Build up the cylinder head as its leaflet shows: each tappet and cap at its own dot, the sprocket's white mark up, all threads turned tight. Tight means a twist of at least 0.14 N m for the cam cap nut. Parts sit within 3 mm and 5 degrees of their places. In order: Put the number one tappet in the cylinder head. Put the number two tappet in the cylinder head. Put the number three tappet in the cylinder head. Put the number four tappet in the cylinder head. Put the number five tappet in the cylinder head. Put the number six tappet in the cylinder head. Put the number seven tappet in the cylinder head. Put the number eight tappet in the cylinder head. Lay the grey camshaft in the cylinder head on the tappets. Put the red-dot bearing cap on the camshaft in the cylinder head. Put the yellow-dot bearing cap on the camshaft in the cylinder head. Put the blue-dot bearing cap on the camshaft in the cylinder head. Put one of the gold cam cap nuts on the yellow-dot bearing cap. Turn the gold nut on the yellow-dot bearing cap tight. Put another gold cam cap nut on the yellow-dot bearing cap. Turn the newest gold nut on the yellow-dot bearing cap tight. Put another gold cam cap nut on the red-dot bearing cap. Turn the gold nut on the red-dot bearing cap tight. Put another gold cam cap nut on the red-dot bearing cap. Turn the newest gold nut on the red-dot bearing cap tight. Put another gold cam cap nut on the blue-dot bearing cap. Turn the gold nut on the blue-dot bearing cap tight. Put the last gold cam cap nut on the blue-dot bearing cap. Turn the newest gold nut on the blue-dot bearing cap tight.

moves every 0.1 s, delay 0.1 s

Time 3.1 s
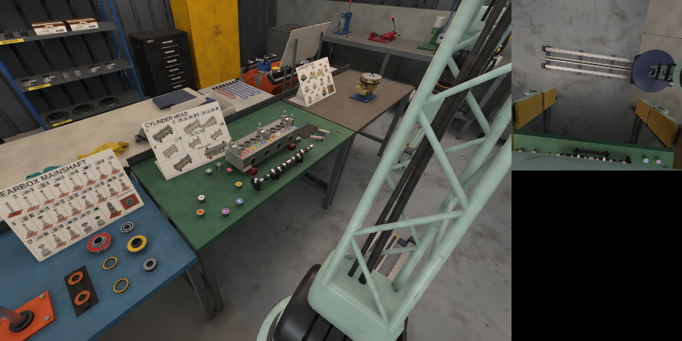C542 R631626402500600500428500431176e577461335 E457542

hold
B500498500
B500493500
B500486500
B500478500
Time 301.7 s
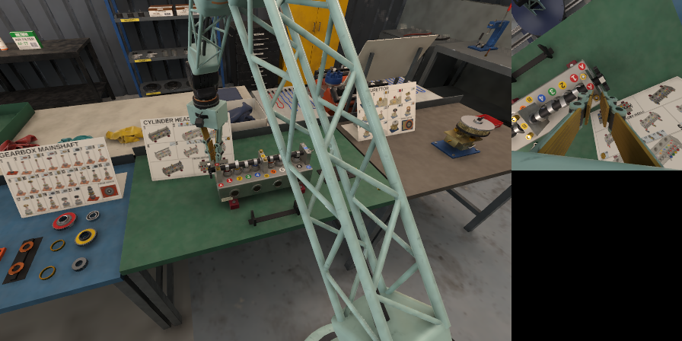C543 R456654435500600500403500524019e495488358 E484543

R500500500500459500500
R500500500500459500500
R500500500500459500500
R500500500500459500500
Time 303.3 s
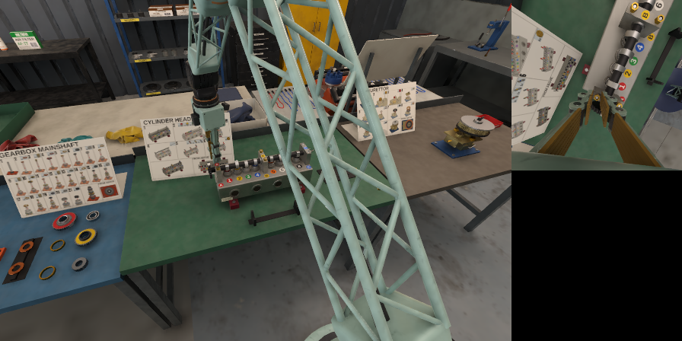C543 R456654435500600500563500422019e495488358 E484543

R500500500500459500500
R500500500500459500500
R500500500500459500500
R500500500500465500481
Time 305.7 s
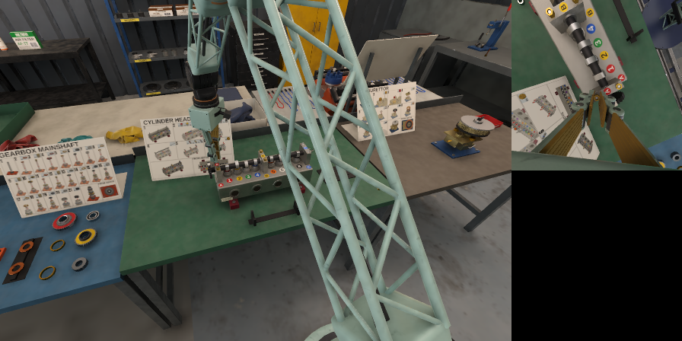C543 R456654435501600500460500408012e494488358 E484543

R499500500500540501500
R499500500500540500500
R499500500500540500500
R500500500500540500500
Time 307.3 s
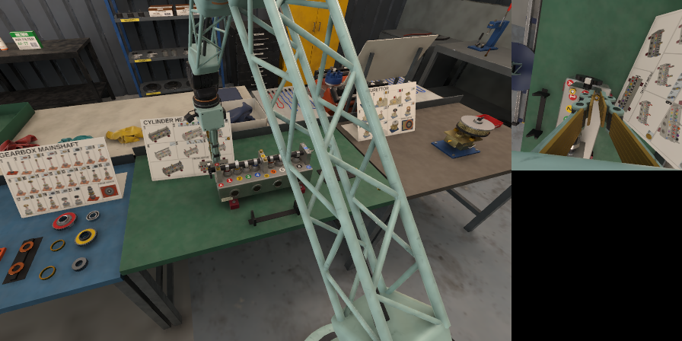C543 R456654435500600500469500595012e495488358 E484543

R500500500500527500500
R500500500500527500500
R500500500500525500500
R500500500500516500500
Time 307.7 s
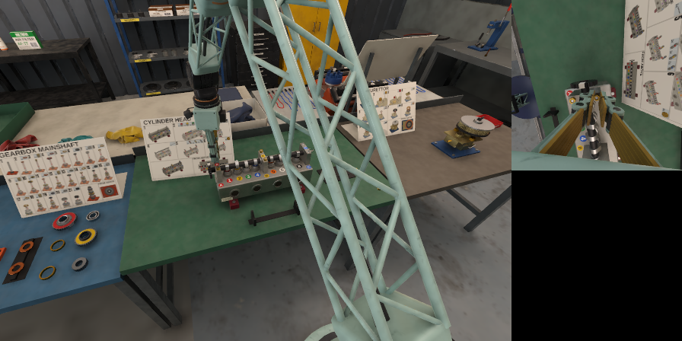C543 R456654435500600500507500600012e495488358 E484543

R500500500500507500500
hold
hold
R500500500500502500512
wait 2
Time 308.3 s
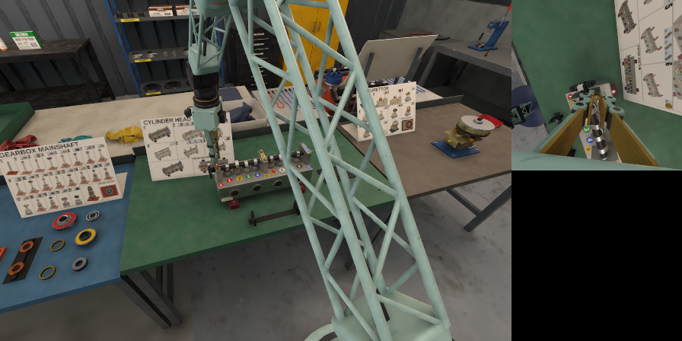C543 R456654435500600500512500599012e495488358 E484543

hold
R500500500500501500500
hold
hold
hold
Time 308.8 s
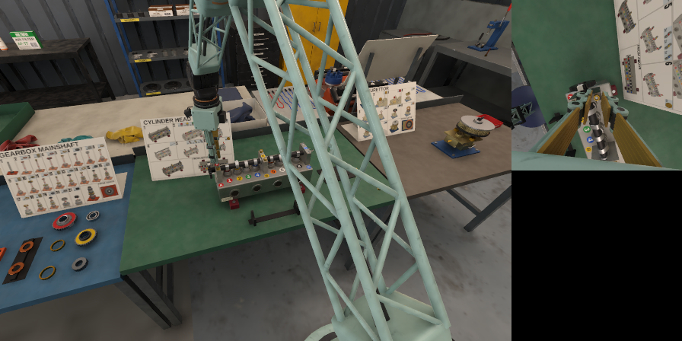C543 R456654435500600500512500599024e495488358 E484543

R500498500
R502490500
R507481501500499500500
R527482505500497500500
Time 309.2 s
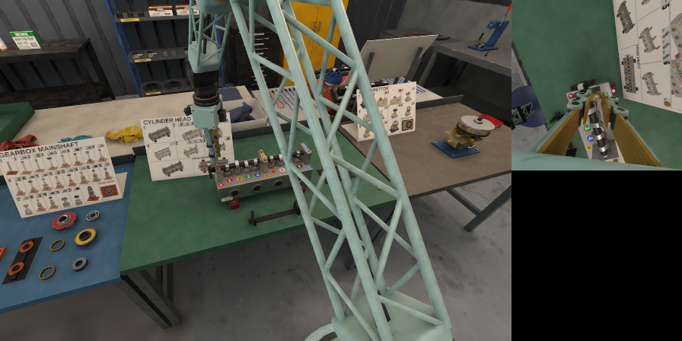C543 R457650435500600500512500599024e496486357 E484543

R548489510500495500500
R562495514500495500500
R565497513499494500500
R566499513499494499500
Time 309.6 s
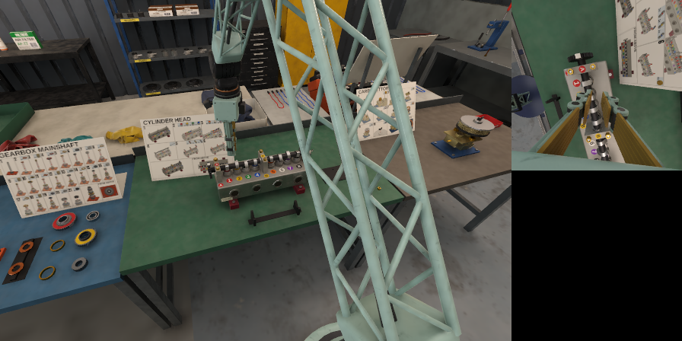C543 R477647439499600500505500600024e506482357 E484543

R567499514500494499500
R567499513500494499500
R567500513500494498500
R567500513500494498500
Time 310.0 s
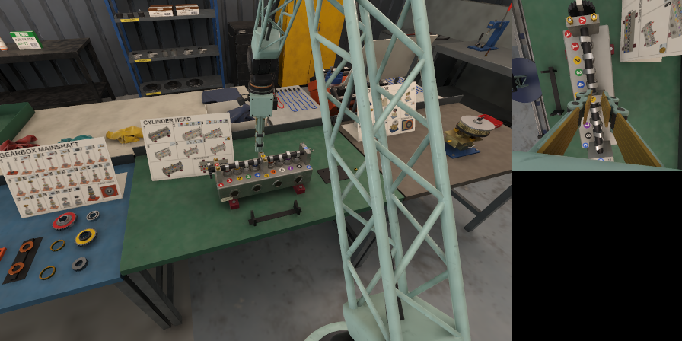C543 R506646445498600500496500600024e523481360 E484543

R567499513500494498500
R567499513501494498500
R566500514501494498500
R566501514501494498500
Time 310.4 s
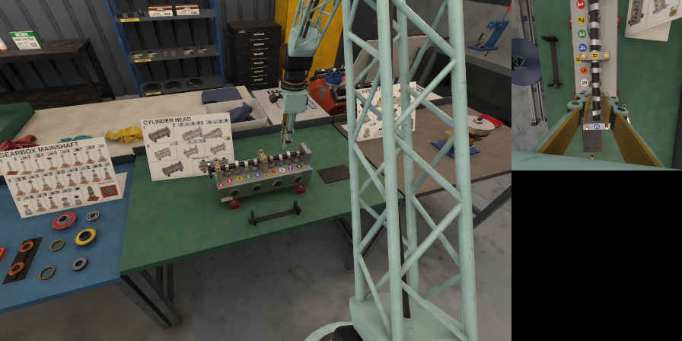C543 R535646450498600500487500599024e539481363 E484543

R566504514500494498500
R566509513500494498500
R566514514501494498500
R563519513501494498500
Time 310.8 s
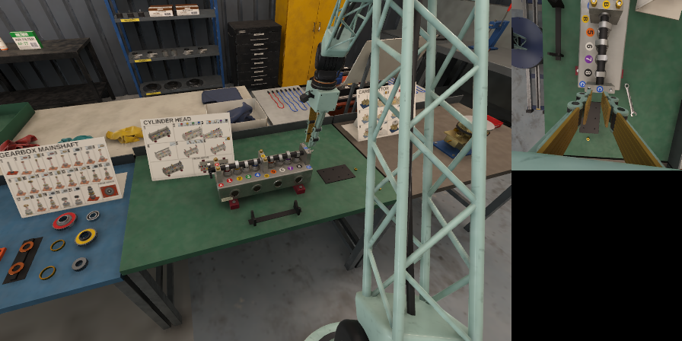C543 R567649457498600499476500597024e559487369 E484543

R561523512501494498500
R560530513501494497500
R558534512501494498500
R557536512501494498500
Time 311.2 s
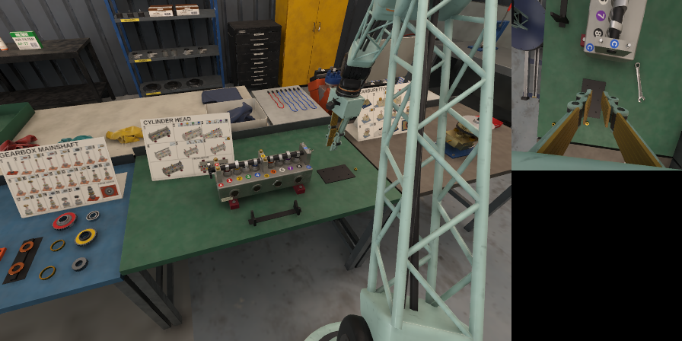C543 R589659462498600499468500595024e570495375 E484543

R557537512502494498500
R556537512502494498500
R555537511502494498500
R551538511502494498500
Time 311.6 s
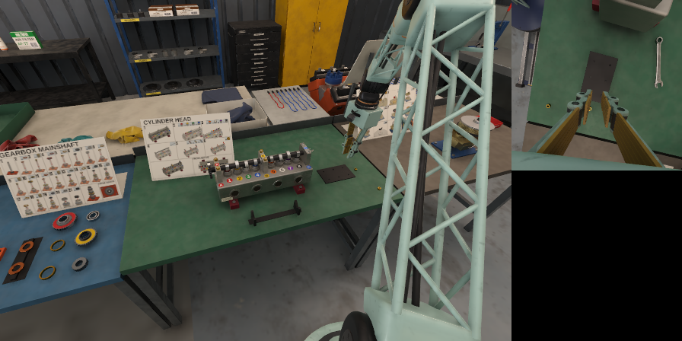C543 R617676467498600499459500591024e590514384 E484543

R543538509502495498500
R528533506502496497500
R514525503502497497500
R504512502
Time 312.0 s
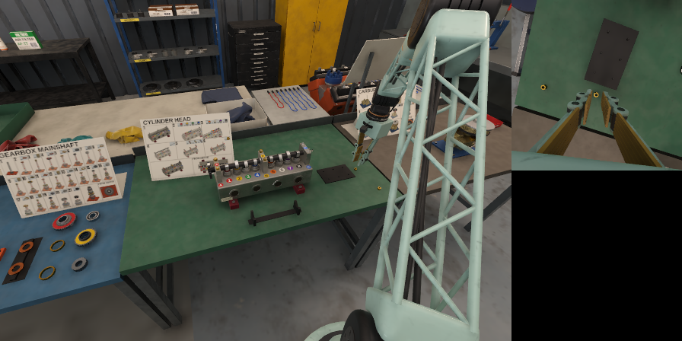C543 R629689469498600499453500588024e598525388 E484543

hold
hold
R499500500
R500501500500500500500
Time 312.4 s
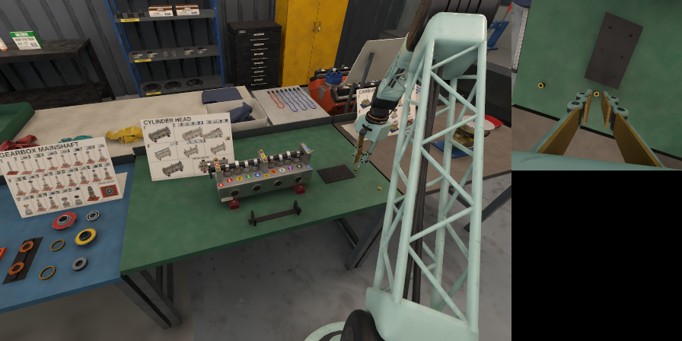C543 R630691470500600500453500588024e598526389 E484543

hold
R500503500
R500508501
R500513501
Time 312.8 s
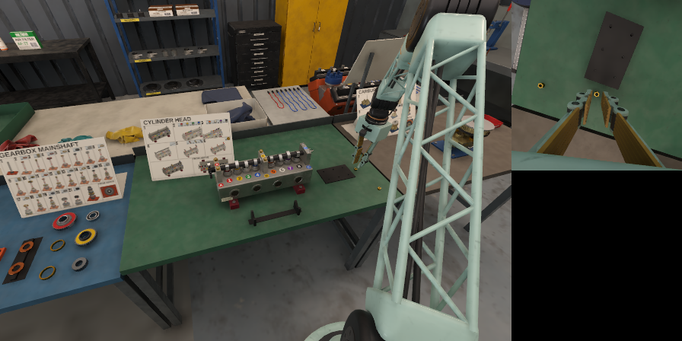C543 R630692470500600500453500588024e599527390 E484543

R500516500
R500516500
R501514500
R501510500
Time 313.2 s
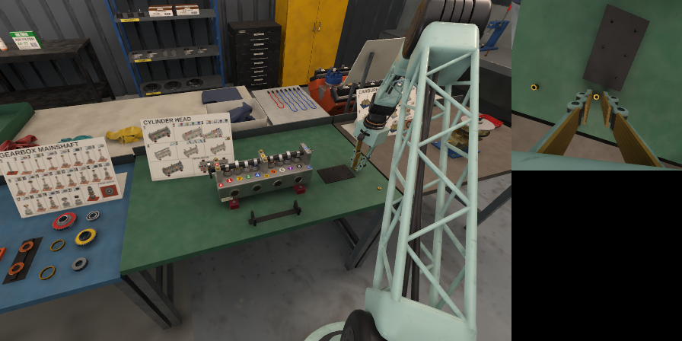C543 R630698470500600500453500588024e599531391 E484543

R500506500
R500503500500501500476
hold
hold
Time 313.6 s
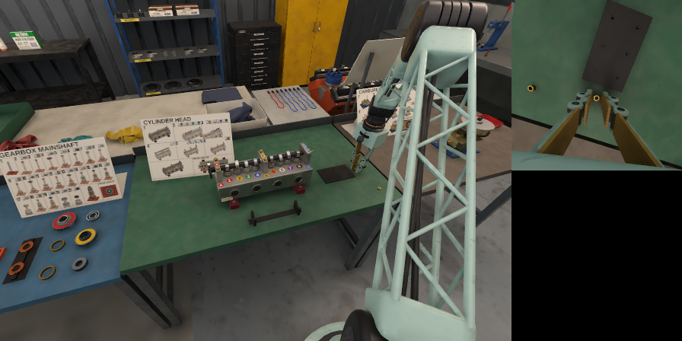C543 R630701470500600500453500588019e600533392 E484543

hold
hold
hold
R500495500500498500500
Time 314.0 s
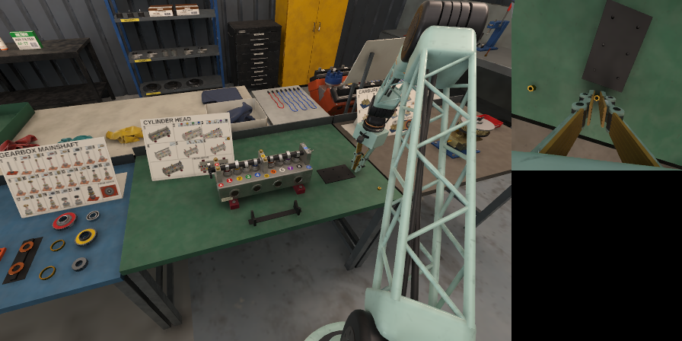C543 R630701470500600500453500588012e600533392 E484543

R500487500500497500500
R498478500500489500500
R496471499500476500500
R492467498499467500500
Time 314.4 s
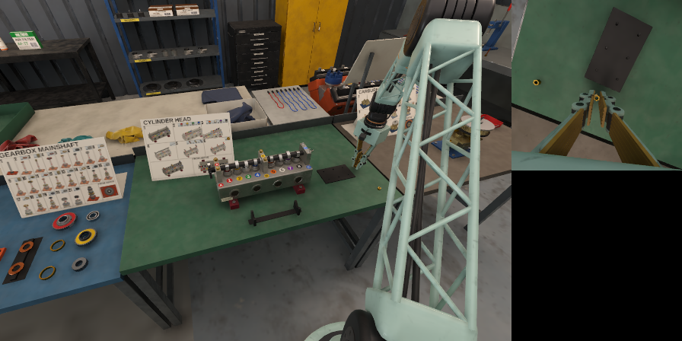C543 R630692470500600501437500578012e598526389 E484543

R486468495499463500500
R480472493499461500500
R474475492499461500500
R471478491498461500500
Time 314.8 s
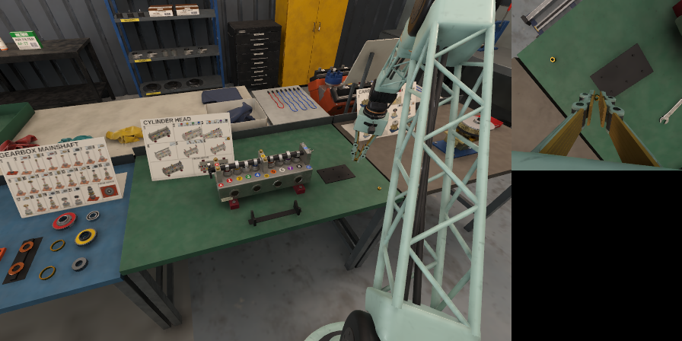C543 R623681468501600501407500538012e594518386 E484543

R469480491498461501500
R470480491499461501500
R469481491499461501500
R469480491498461501500
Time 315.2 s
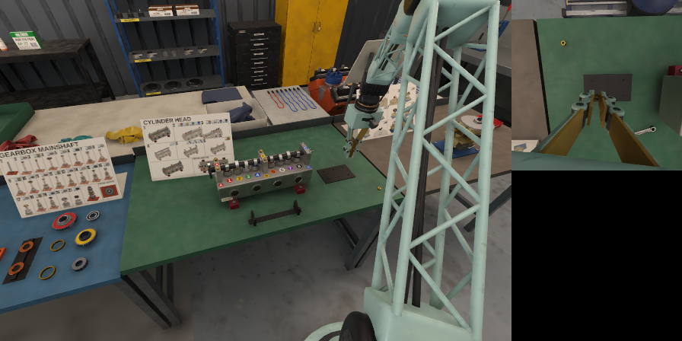C543 R610672464501600501402501480012e585508381 E484543

R469480491498461501500
R470481491499461501500
R470481490499462501500
R469481491499462501500
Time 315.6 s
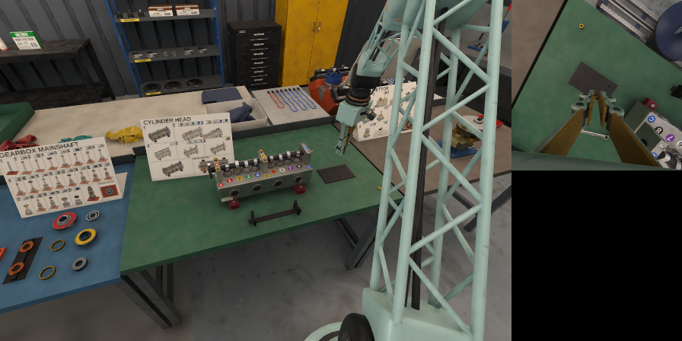C543 R595663459501600501435501424012e575497375 E484543

R469481491499461501500
R469481491499461501500
R468482490499461500500
R467483491499461500500
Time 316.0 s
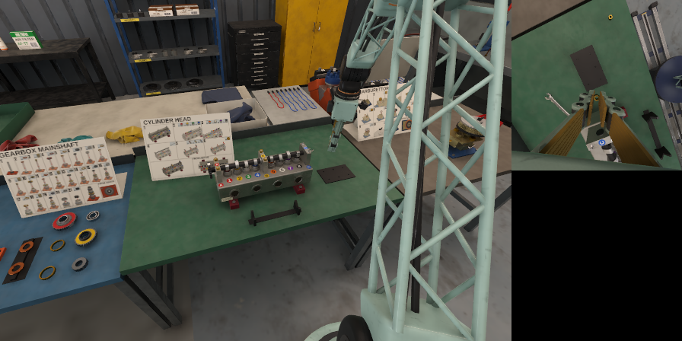C543 R584655456501600501482501402012e569491371 E484543

R467485490498461501500
R467486490498461501500
R467489490499461501500
R466492490499462501500
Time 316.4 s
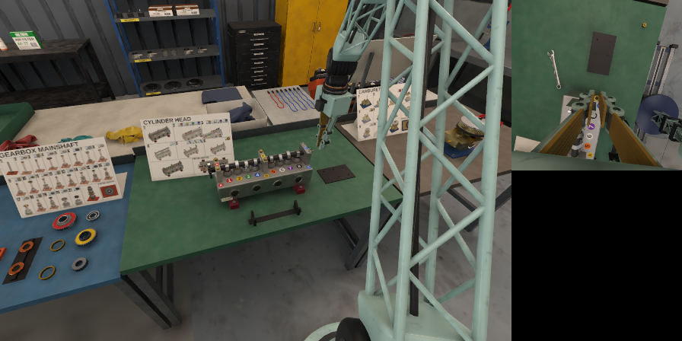C543 R569649451501600501539500408012e560484366 E484543

R468497490499464501500
R474503492499470501500
R484507495499479501500
R493507498499488501500
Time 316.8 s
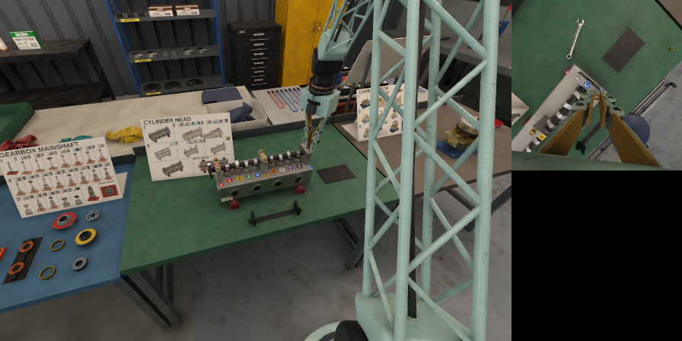C543 R556649447501600500580499440012e552481363 E484543

hold
R500500500
R500500501501500501500
hold
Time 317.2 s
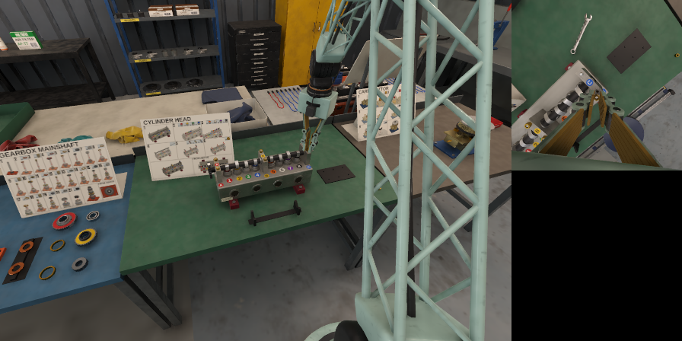C543 R556650447500600500583500444012e552482364 E484543

hold
hold
R502500502
R504500504
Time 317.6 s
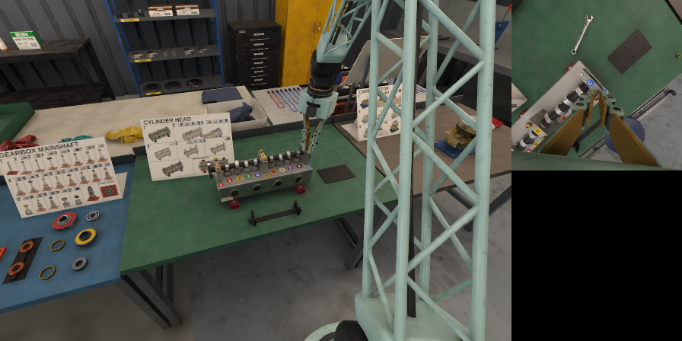C543 R556650447500600500583500444012e552482364 E484543

R504501505
R503501505
R502502503
R501503501
